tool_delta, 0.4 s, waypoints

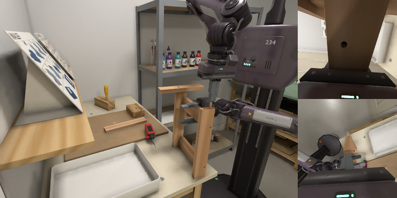R 222 210 559, -1 100 3, -99 0 -14, 0. L 142 315 638, -95 2 -31, 2 100 0, 59. Base. Camera 574, 0 36 93, 100 1 0

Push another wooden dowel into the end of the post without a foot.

R501501512 L499513499500500502490 B500500500
